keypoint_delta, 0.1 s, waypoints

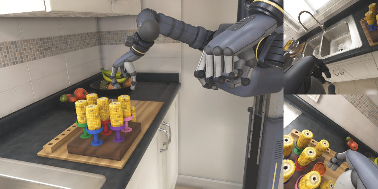R -76 222 806, 0 100 0, -88 0 47, 53, tips 15 13 124, 24 80 125, 6 81 126, -10 41 63, -22 39 57. L 146 131 400, 0 100 0, 100 0 9, 6, tips 17 -32 106, 18 -63 108, 7 -43 74, -10 -40 66, -22 -39 60. Base. Camera 437, -2 31 95, 100 6 0

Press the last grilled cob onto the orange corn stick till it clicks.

R504549560505499497497500501t500500500i500500500m500500500r500500502l500500503 L498499501506501501497501501t500500500i500500500m500500500r500500500l500500499 B500500500
